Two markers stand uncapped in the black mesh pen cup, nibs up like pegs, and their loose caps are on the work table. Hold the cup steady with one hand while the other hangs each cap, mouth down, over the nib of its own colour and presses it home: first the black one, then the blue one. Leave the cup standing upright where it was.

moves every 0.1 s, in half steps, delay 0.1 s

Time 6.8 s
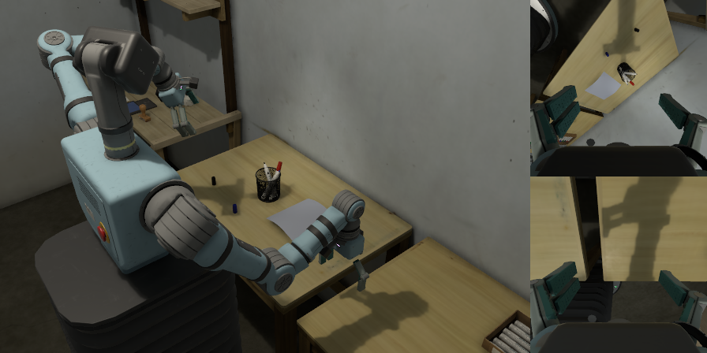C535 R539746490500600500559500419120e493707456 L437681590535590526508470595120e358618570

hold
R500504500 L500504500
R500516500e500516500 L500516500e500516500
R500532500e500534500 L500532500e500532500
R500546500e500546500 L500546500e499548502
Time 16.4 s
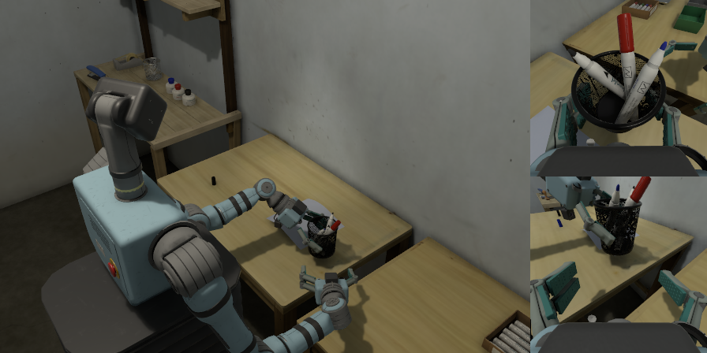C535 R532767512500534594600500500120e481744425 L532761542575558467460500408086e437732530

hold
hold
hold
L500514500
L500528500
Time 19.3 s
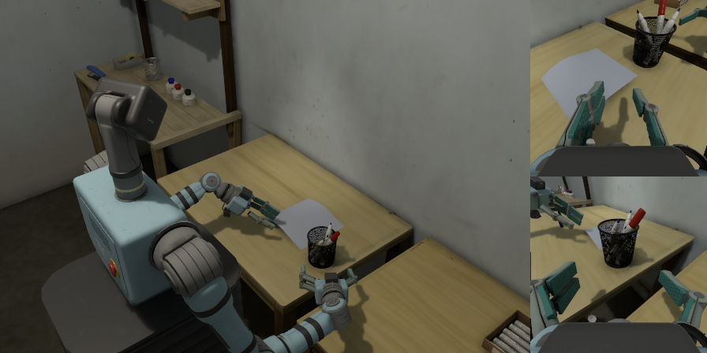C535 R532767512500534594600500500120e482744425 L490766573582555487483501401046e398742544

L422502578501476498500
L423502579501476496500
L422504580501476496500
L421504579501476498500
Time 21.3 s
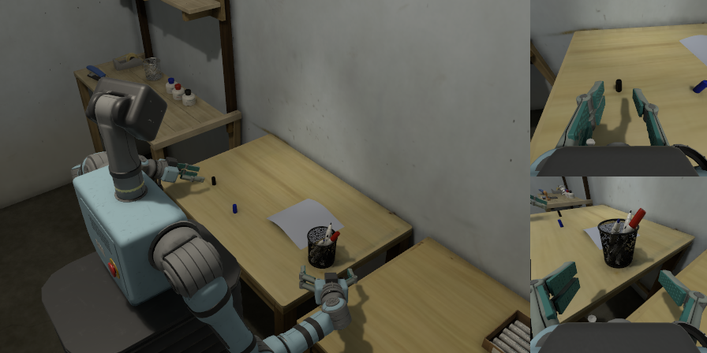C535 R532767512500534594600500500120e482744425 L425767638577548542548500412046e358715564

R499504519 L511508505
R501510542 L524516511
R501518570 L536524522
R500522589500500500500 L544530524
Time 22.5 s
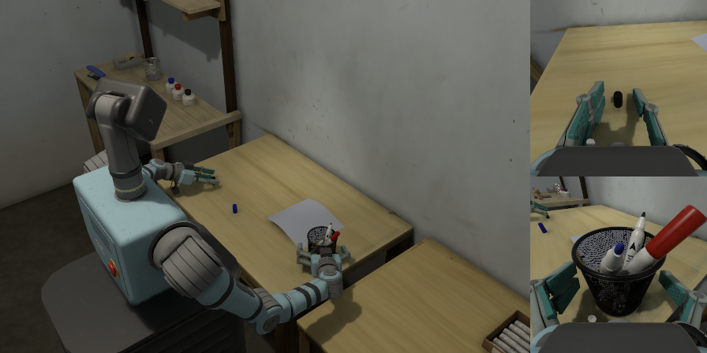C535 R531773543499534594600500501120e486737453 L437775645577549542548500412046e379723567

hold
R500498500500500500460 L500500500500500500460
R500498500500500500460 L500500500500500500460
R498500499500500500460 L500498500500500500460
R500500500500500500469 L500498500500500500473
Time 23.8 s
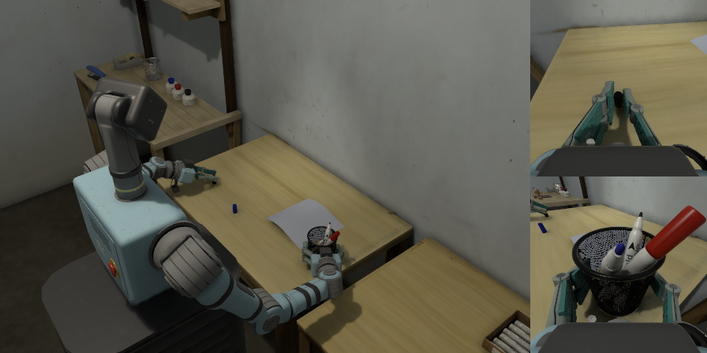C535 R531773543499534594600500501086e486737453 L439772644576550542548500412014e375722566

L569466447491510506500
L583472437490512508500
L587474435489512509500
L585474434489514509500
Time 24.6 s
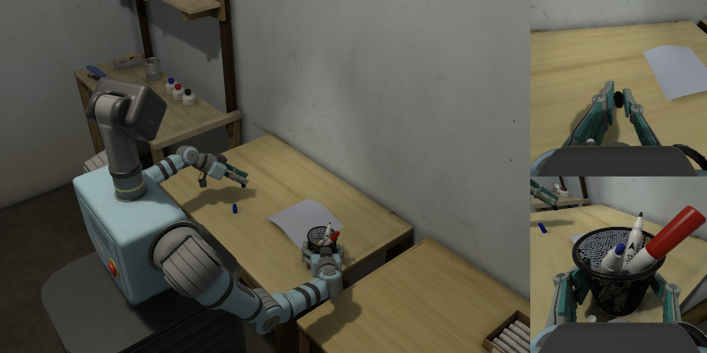C535 R531773543499534594600500501086e486737453 L473760618574564523535492407014e390730562

L584474436487512508500
L587474435487512508500
L584476436489512509500
L585474434489512509500
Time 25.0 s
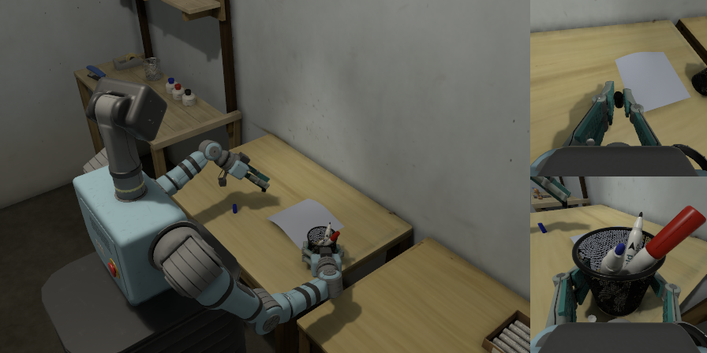C535 R531773543499534594600500501086e486737453 L492754604571570511528486405014e411730559

L584474436489512509500
L583474437489512509500
L585474434489512509500
L584474436490512508500
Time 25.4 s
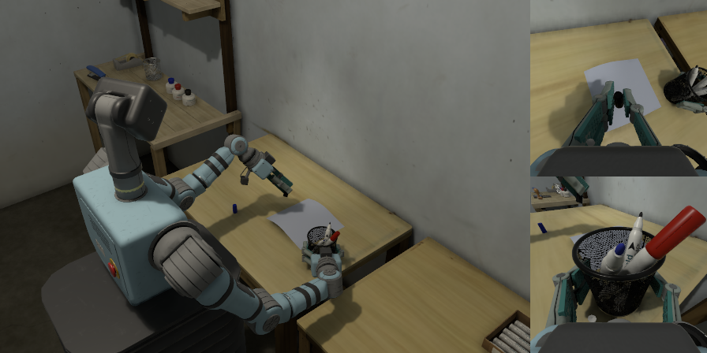C535 R531773543499534594600500501086e486737453 L508749592566575500522481404014e427726555

L578476441490510508500
L570478446491508506500
L546484463495506504500
L526490479
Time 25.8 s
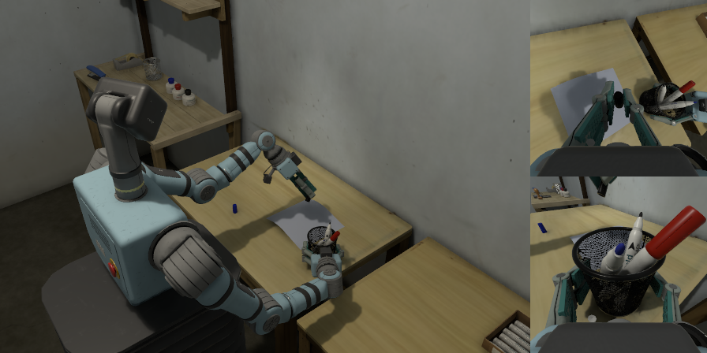C535 R531773543499534594600500501086e486737453 L527744577560579488515474405014e446712550

L509496494
hold
hold
hold
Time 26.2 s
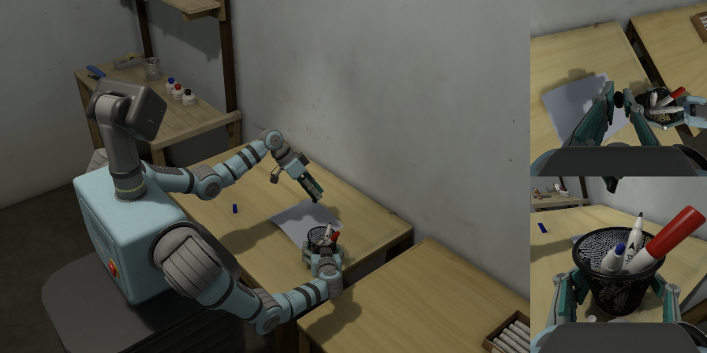C535 R531773543499534594600500501086e486737453 L529743575560579488515474405014e446711549

L500500500
L500500500499500502500
hold
hold
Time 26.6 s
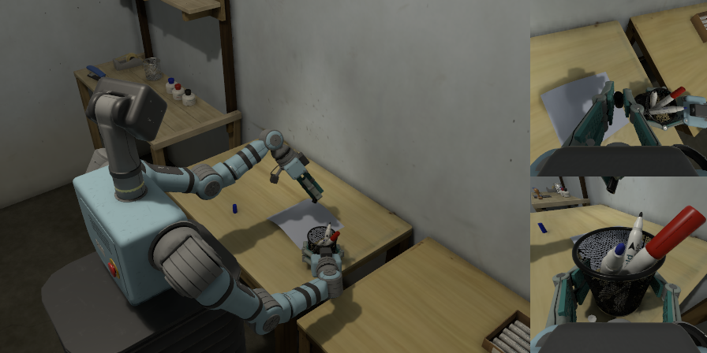C535 R531773543499534594600500501086e486737453 L529743576559579487515474405014e447711549

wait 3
L509500487498502496500
L520502470495506489500
L531504451491510484500
L538504436487512479500
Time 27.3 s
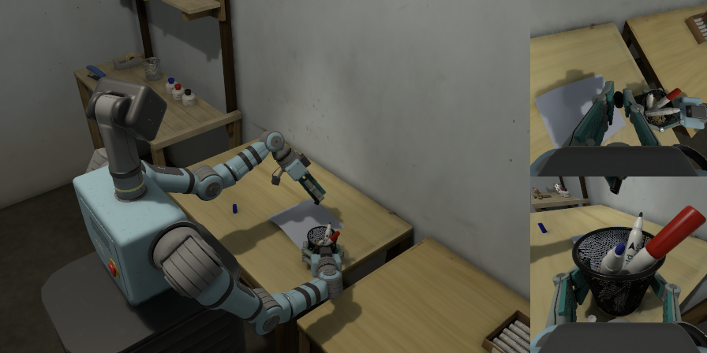C535 R531773543499534594600500501086e486737453 L532744571563576483510470405014e447712547

L538504436488512478500
L533504443489510481500
L520502463492506487500
L509500482497504493500
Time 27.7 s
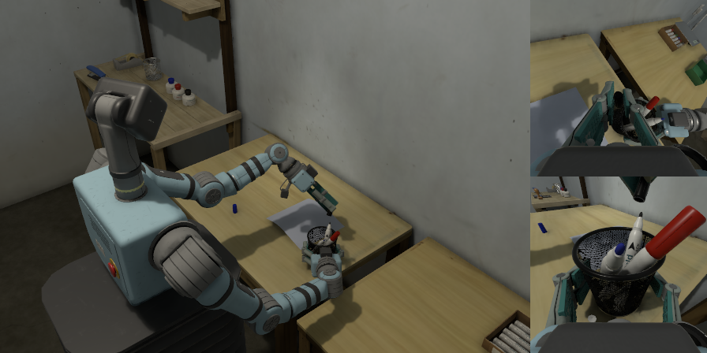C535 R531773543499534594600500501086e486737453 L540745558571565472498462408014e448714543

hold
hold
hold
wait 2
L497492501499498497500
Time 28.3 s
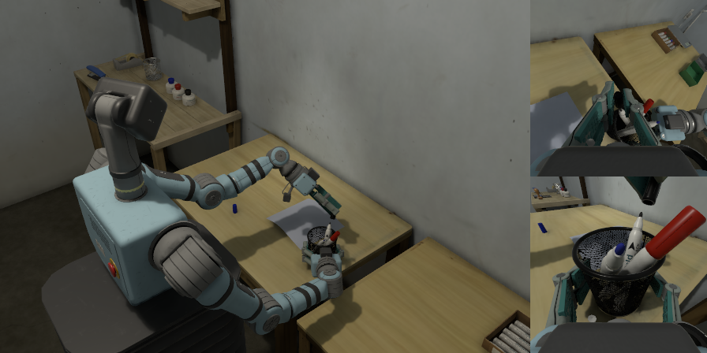C535 R531773543499534594600500501086e486737453 L540745557572563471496462408014e448714543

L493486503497496493500
L489496502497496491500
L488506504497496491500
L491508503497496493500
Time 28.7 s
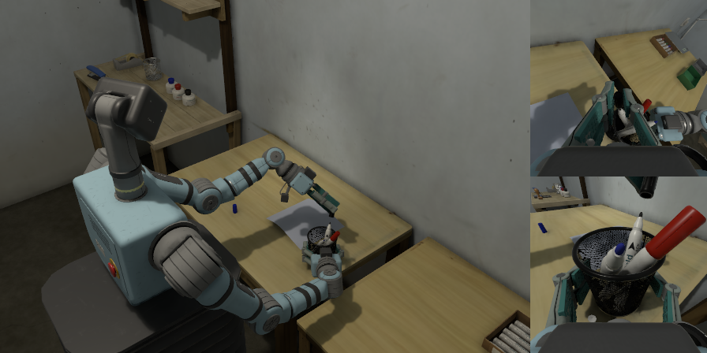C535 R531773543499534594600500501086e486737453 L539743557576559472497460408014e446718542

hold
hold
hold
hold
L501504496
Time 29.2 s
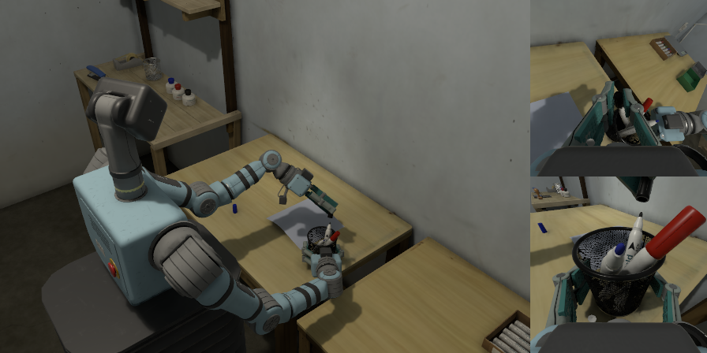C535 R531773543499534594600500501086e486737453 L538744558577557473497460409014e444721541

L500508493
L498514489
L496518485
L495516482
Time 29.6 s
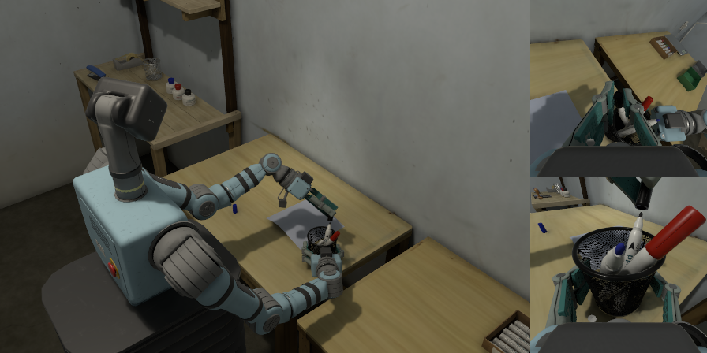C535 R531773543499534594600500501086e486737453 L537747555577557473497460408014e443723539

L493514481
L493508478
L489510473
L491522474
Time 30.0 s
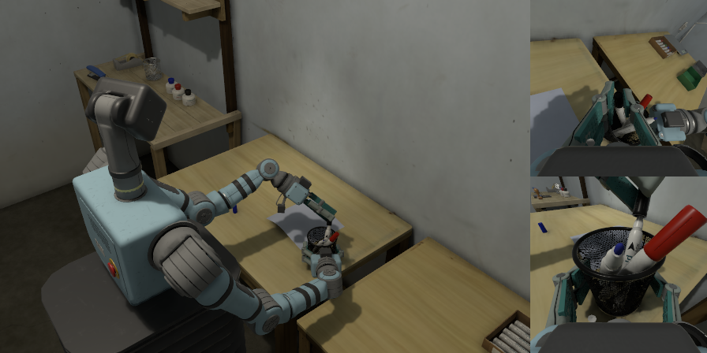C535 R531773542499534594600500501086e486737453 L536747552579556474498461408014e441726535

L494536477
L494546477
R503504502 L507494507501498498500
R503502499
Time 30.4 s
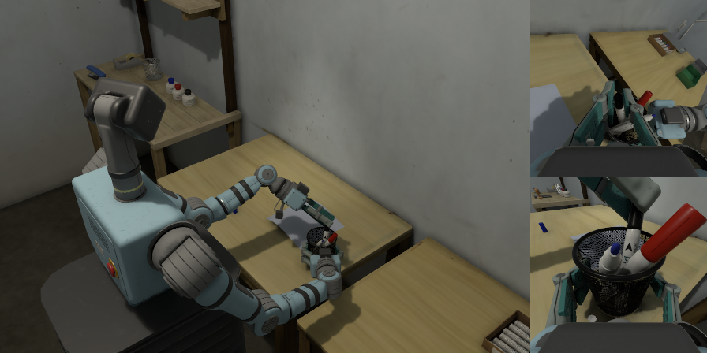C535 R531773542499534594600500501086e486738453 L535748550579555475498461408013e440728534

hold
hold
hold
L499504497
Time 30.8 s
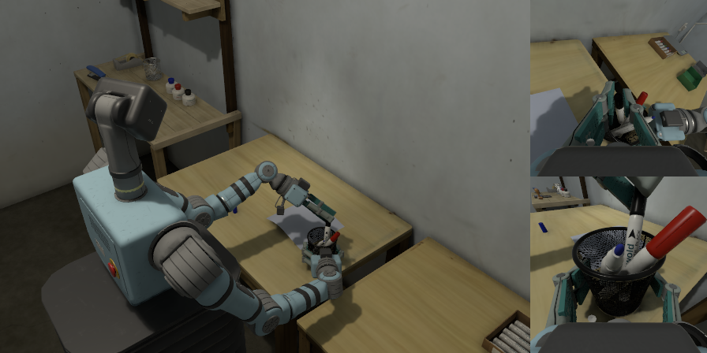C535 R531773542499534594600500501086e486737453 L536747551580555475498462408013e440727534

L501510496
L499510494
L499510494500500500516
hold
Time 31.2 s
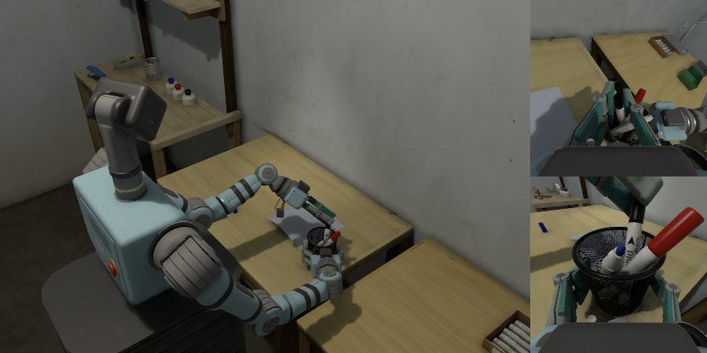C535 R531773542499534594600500501086e486737453 L536749550580555475498462408013e440728533

hold
hold
hold
hold
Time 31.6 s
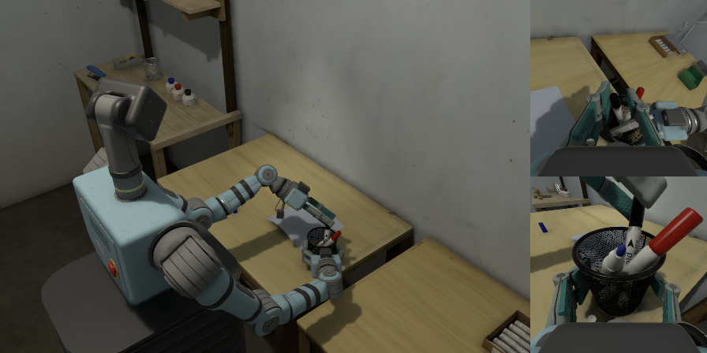C535 R531773542499534594600500501086e486737453 L536749550580555475498462408029e440728533

L499498502
L496488507
L489478512
L474472524501502498500
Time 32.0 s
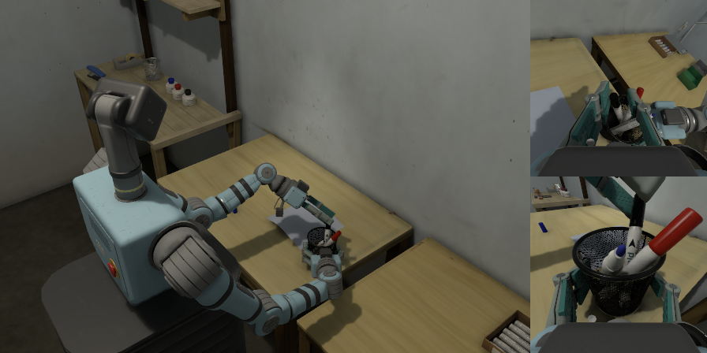C535 R531773542499534594600500501086e486737453 L534747551580555475498462408029e439728534

L458476534504504498517
L437496547507506497500
L421516553508506496500
L414524553509506494500
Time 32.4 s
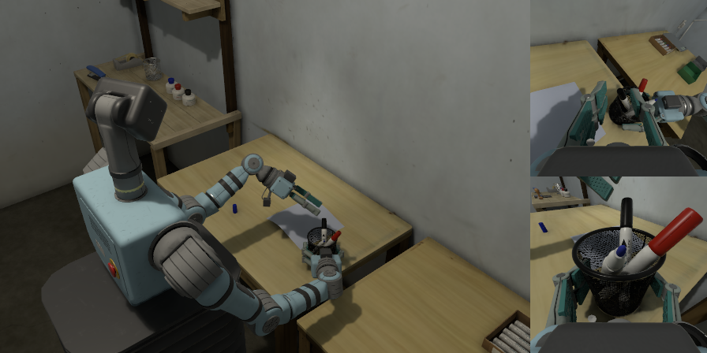C535 R531773542499534594600500501086e486737453 L524745559580555475495466406046e433731539

L411526554510508492500
L410528555512508493500
L412528557511508495500
L409528557511508495500
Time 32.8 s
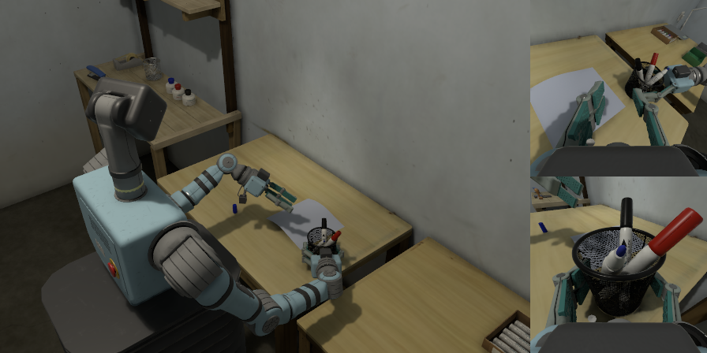C535 R531773542499534594600500501086e486737453 L502751573581553476488475404046e410736550

L409528557511508495500
L411528554511508495500
L409530557511506495500
L412528557511506495500
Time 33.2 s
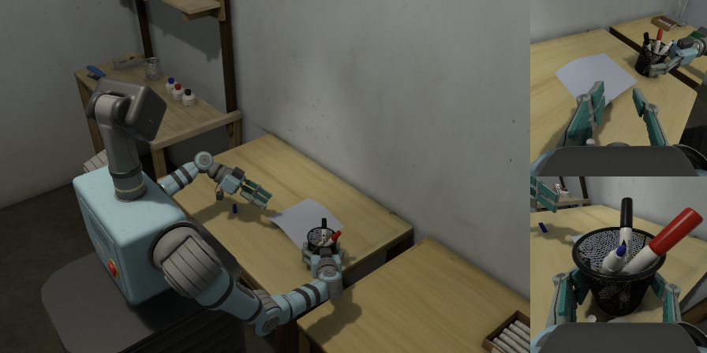C535 R531773542499534594600500501086e486737453 L482757585582551475481483403046e390733558

L410528555511506495500
L411528554511506495500
L412528557511506495500
L412526557511506495500
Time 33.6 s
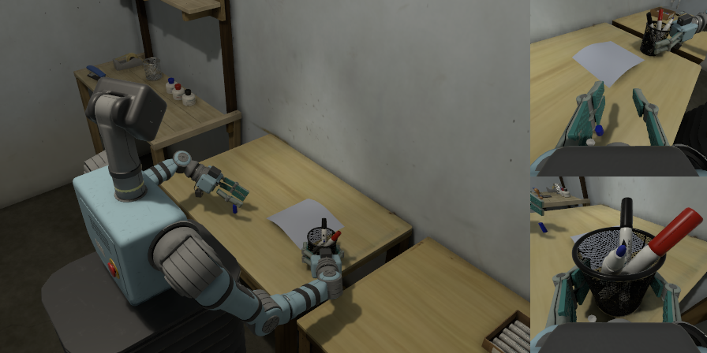C535 R531773542499534594600500501086e486737453 L464762595583550475476491403046e380728563

L414526553511506495500
L433522542509504497500
L454516529507504500500
L474508517504502501500
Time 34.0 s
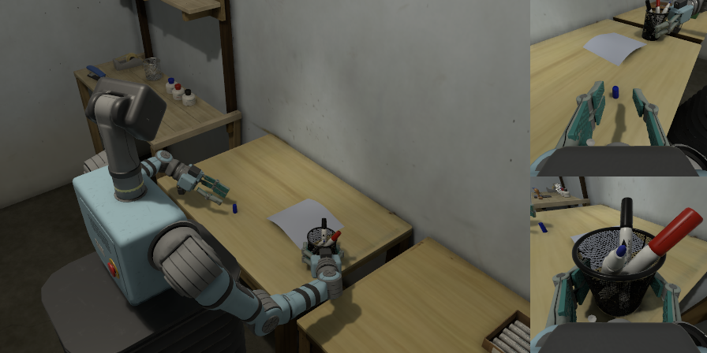C535 R531773542499534594600500501086e486738453 L448767606584548475472499404046e376723567

hold
L502502501
hold
hold
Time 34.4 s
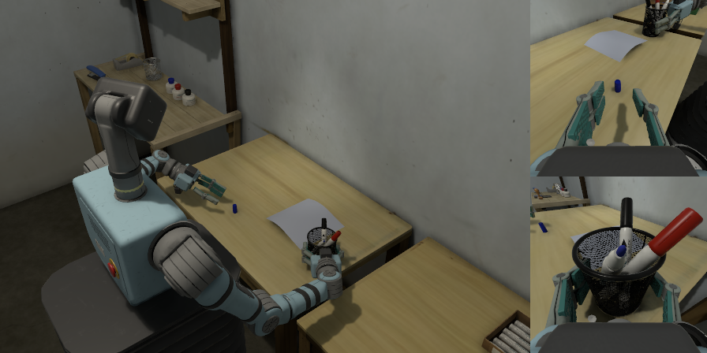C535 R531773542499534594600500501086e486738453 L446767607584548475472500404046e377722568

hold
L512508496
L524516492
L538526489
L548530486
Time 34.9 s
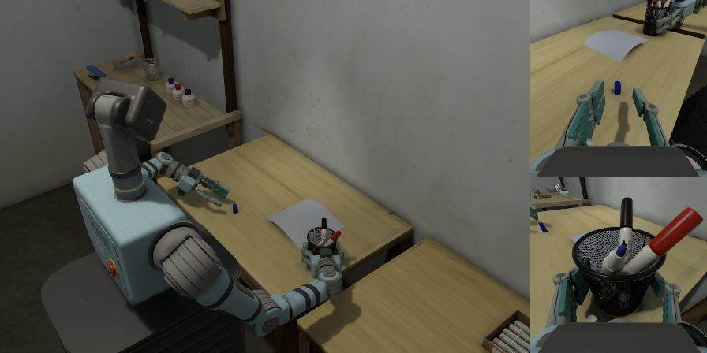C535 R531773542499534594600500501086e486738453 L451771606584548475472500404046e381724567

L547528488
L536522490
L521512494502498501500
L511506498
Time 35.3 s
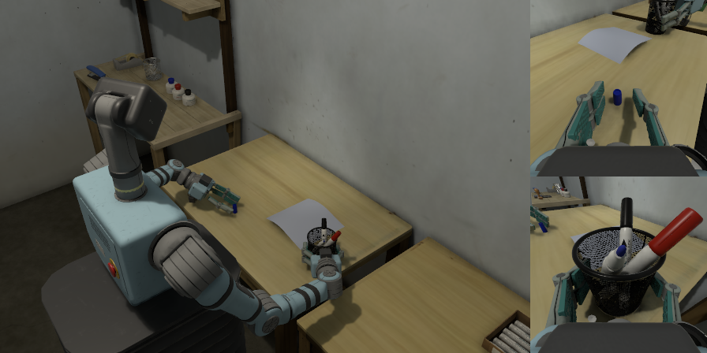C535 R531773542499534594600500501086e486738453 L459775603584548476472500404046e388726566

hold
hold
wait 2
L500500500500500500460
L500500500500500500460
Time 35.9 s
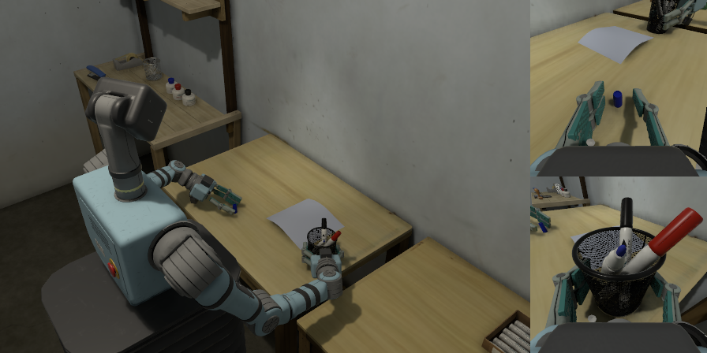C535 R531773542499534594600500501086e486738453 L459776603584549476472500404046e388727565

L500500500500500500460
L500500500500500500469
hold
hold
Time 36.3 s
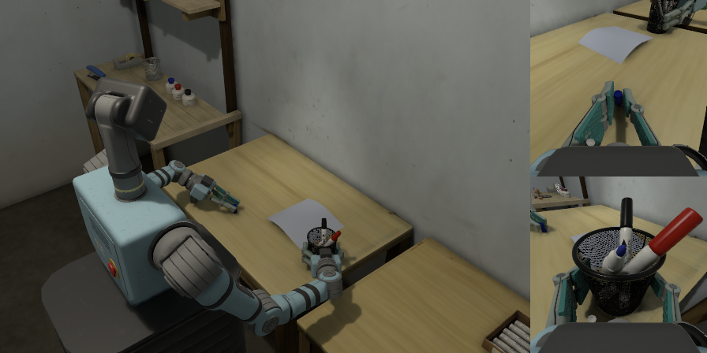C535 R531773542499534594600500501086e486738453 L459776603584548476472500404014e388727565

hold
hold
L503488499
L508472496499502502500
L525462481502506501500
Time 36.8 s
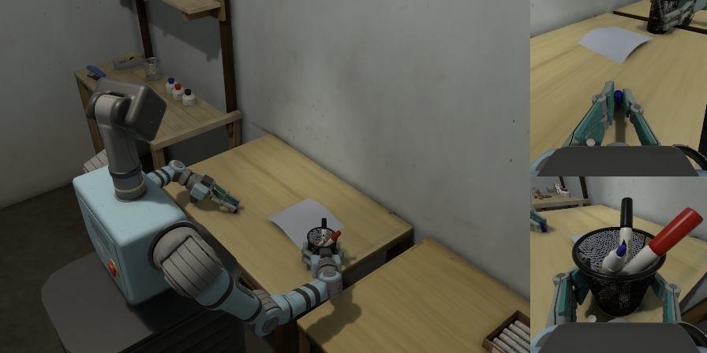C535 R531773542499534594600500501086e486738453 L459775603584549476472500404014e387727565

L544456462503508502500
L562458447505512503500
L574462439505516503500
L580464434505516503500
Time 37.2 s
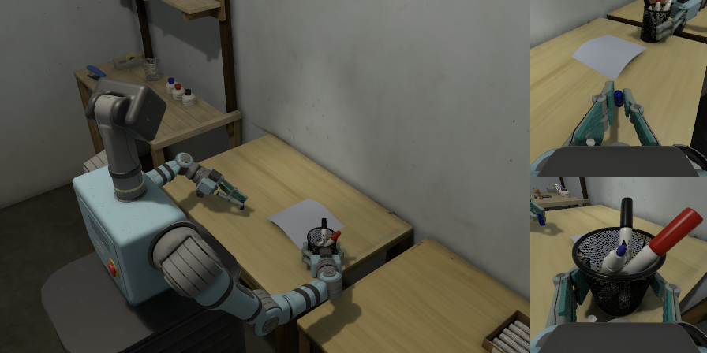C535 R531773542499534594600500501086e486737453 L470765594580553472465503406014e389730562

L579466435505516503500
L579464435507516504500
L580464434506516506500
L579464435506514506500
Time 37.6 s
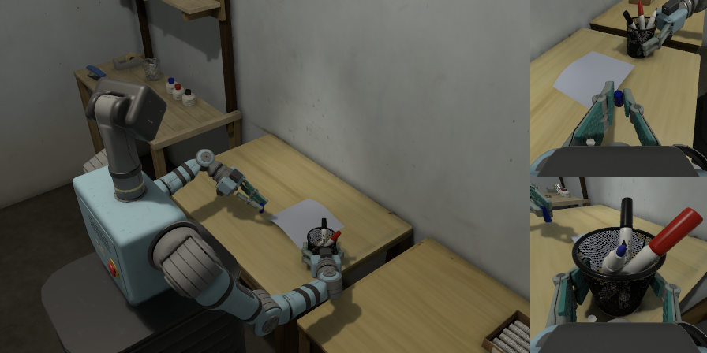C535 R531773542499534594600500501086e486738453 L488757580575557466455506411014e404733558

L582464435507516504500
L578466437505516503500
L579464435506514506500
L579464435507514504500
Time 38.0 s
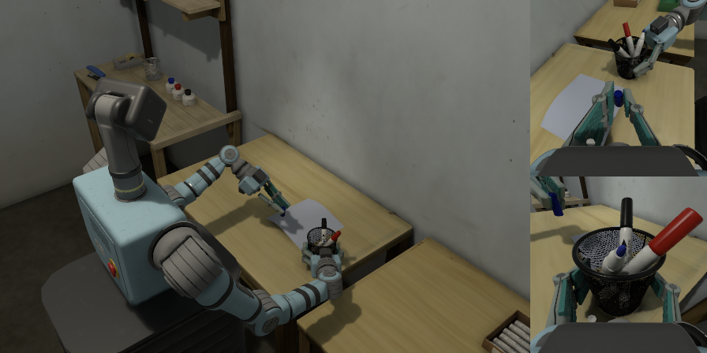C535 R531773542499534594600500501086e486738453 L503751567569561460446507416014e419731553

L579464435507514504500
L578466437507514504500
L577466438507514504500
R500502500499500502490 L564470447507512504500
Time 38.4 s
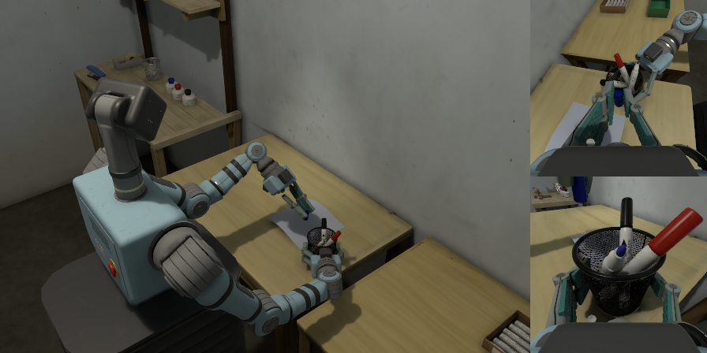C535 R531773542499534594600500501086e486738453 L521743553561566456436508423014e439723545

L549476458505508503500
L526488479
L508496496
L501500503
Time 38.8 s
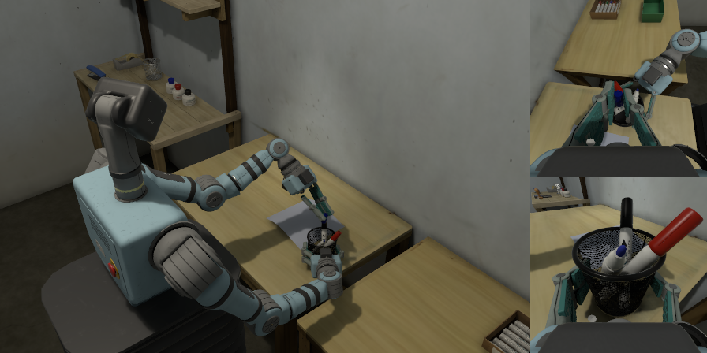C535 R531773542499534594600500501086e486737453 L532738543556569454431509428014e449714540

hold
hold
hold
L501494488503508502500
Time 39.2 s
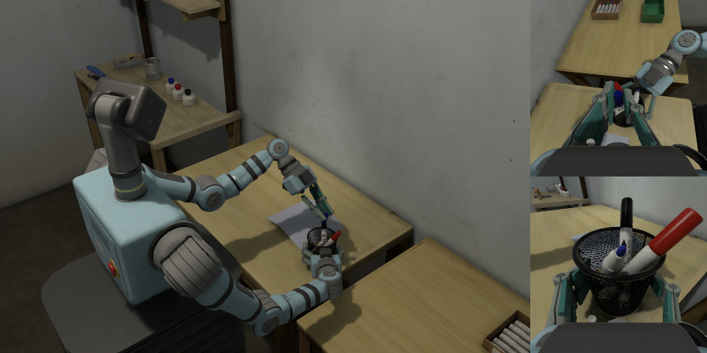C535 R531773542499534594600500501086e486738453 L532738543557569454431509428014e449714540

L503490473506514506500
L504498457509522508500
L504512443511530509500
L504524443509530511500
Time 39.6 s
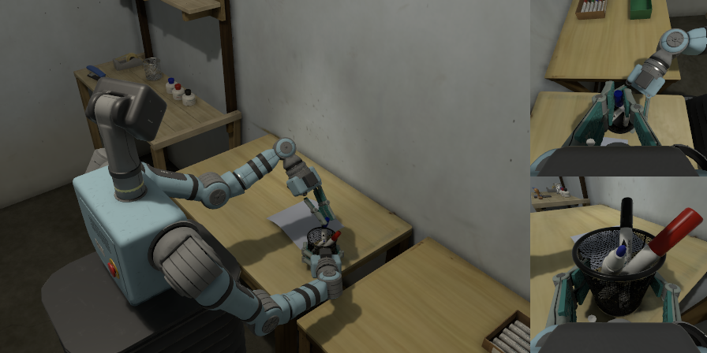C535 R531773542499534594600500501086e486738453 L532738534545574450420509441014e454709537

L504528450508526510500
L503520471506516506500
L502510487503506502500
hold
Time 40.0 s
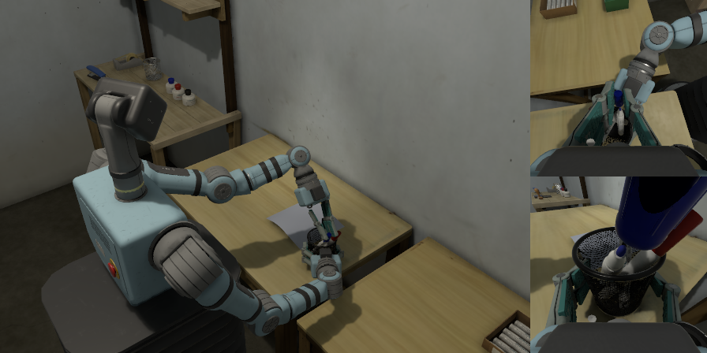C535 R531773542499534594600500501086e486737453 L533743527534579448412507453014e458703534

hold
hold
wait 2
L501504503
L498508506
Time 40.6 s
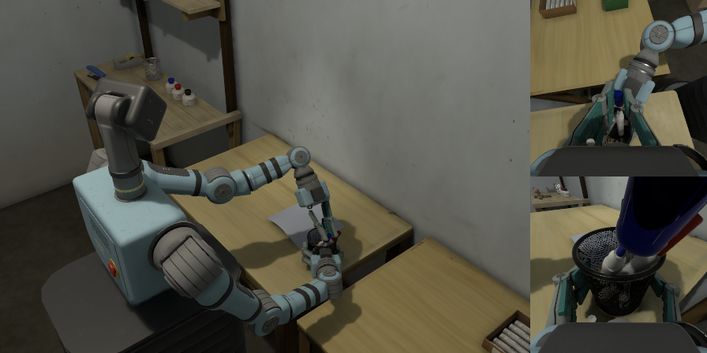C535 R531773542499534594600500501086e486738453 L533743527534579448412507453014e458703534

L495514511
L493518514
L491518518
L491512518
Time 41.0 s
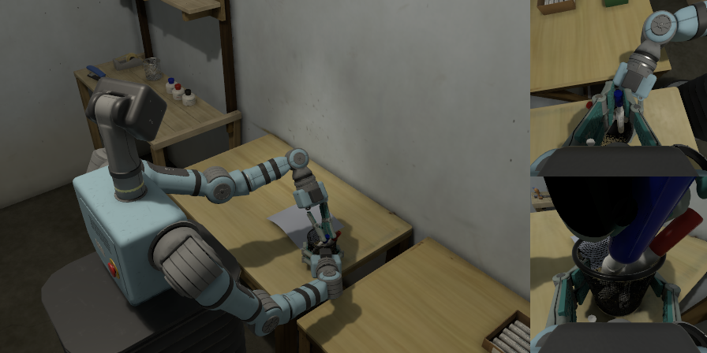C535 R531773542499534594600500501086e486738453 L532746530534578448412507453014e457704536

L490506522
L489502524
L491506518
L494514513499500502500
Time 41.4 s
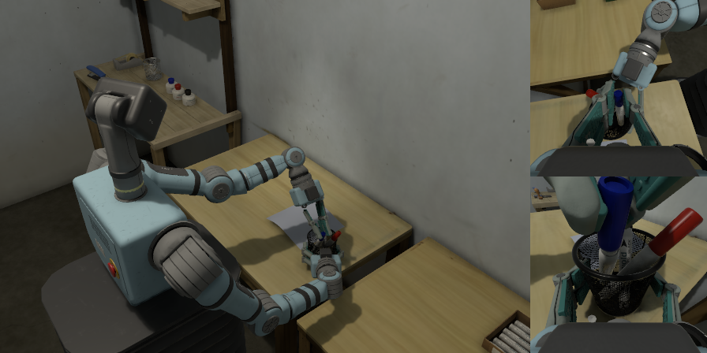C535 R531773542499534594600500501086e486738453 L529748534534579448412507453014e455705539

L496518509
L496522509
L497526508
L494528508
